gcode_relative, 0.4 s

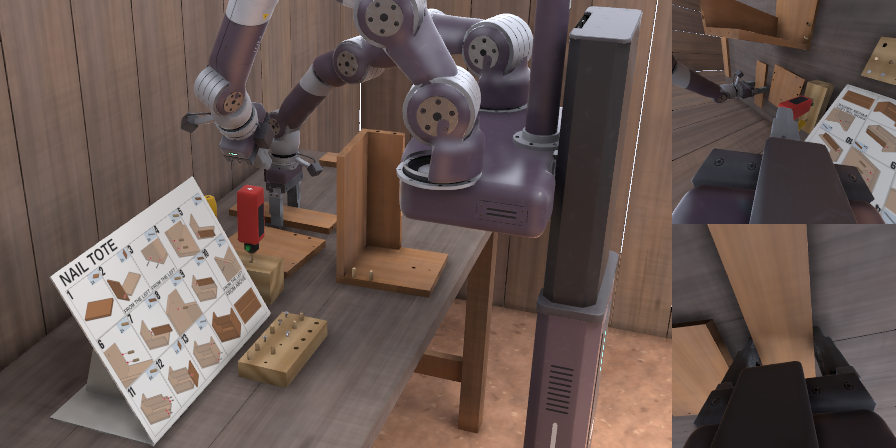R 559 -323 773, 0 0 -100, -5 -100 0, 75. L 411 92 1074, 1 -65 -76, 2 76 -65, 0. Base. Camera -271 1471 1663, 33 -84 -42, -93 -36 0

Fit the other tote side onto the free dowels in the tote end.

T1 G91 G1 X0.4 Y0.1 Z3.8 A-0.4 B-0.1 C0.0 S64.8
